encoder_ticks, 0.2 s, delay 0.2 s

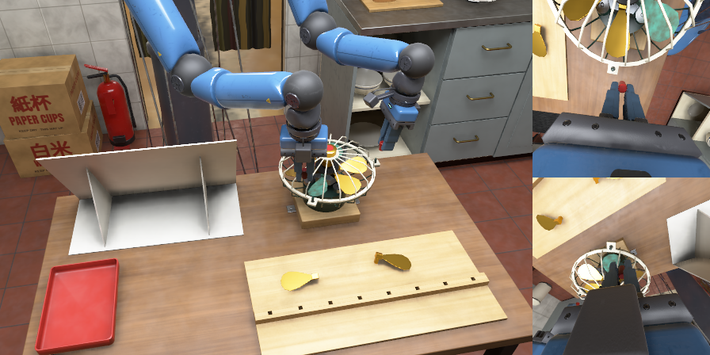R joints -13 30 81 6 -111 59, 582 -74 200, -3 10 -99, -68 -73 -5, 13. L joints 0 30 75 8 -109 65, 594 184 169, -7 -13 -99, -89 46 0, 13. Torso joints 835. Base. Camera 1171 -617 901, -60 45 -67, 60 80 -1
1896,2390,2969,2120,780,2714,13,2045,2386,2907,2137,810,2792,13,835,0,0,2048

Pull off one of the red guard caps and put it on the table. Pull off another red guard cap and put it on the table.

1827,2177,3278,2080,757,2356,0,2145,2339,2845,2125,904,2677,0,835,0,0,2048
